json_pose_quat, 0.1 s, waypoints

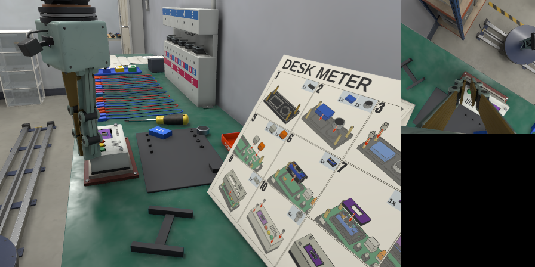R 736 171 80, 0 0 -100, -96 27 0, 14. Base. Camera 1214 -178 346, -48 79 -40, 85 52 1
{"arm": {"position": [0.736, 0.171, 0.080], "rotation": [0.001, -0.604, 0.797, 0.000], "gripper": 0.014}, "base": [0.000, 0.000, 0.000]}

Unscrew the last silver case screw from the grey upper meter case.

{"arm": {"position": [0.731, 0.173, 0.080], "rotation": [0.001, -0.467, 0.884, 0.000]}}
